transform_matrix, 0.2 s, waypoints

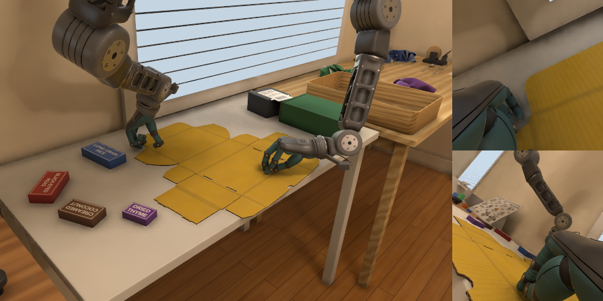R 19 -98 753, 48 43 -76, 56 52 65, 0, tips 12 48 121, 21 48 125, 3 52 126, -12 47 122. L 358 41 746, -28 -7 -96, -93 -21 29, 29, tips 16 -17 106, 16 -79 108, 6 -44 75, -10 -41 66. Base. Camera -450 680 1271, 56 -69 -46, -77 -64 4
right matrix: -0.675 0.559 0.482 0.019 0.738 0.519 0.431 -0.098 -0.009 0.647 -0.763 0.753; gripper: 0.000; thumb: 0.012 0.048 0.121; index: 0.021 0.048 0.125; middle: 0.003 0.052 0.126; ring: -0.012 0.047 0.122
left matrix: 0.218 -0.934 -0.283 0.358 -0.976 -0.206 -0.071 0.041 0.008 0.291 -0.957 0.746; gripper: 0.029; thumb: 0.016 -0.017 0.106; index: 0.016 -0.079 0.108; middle: 0.006 -0.044 0.075; ring: -0.010 -0.041 0.066
base: 0.000 0.000 0.000

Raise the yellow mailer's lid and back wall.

right matrix: -0.674 0.564 0.477 0.021 0.738 0.523 0.426 -0.098 -0.009 0.639 -0.769 0.747; thumb: 0.015 0.047 0.122; index: 0.020 0.044 0.123; middle: 0.004 0.046 0.123
left matrix: 0.217 -0.929 -0.301 0.348 -0.976 -0.207 -0.066 0.046 -0.001 0.308 -0.951 0.742; gripper: 0.030; index: 0.015 -0.082 0.110
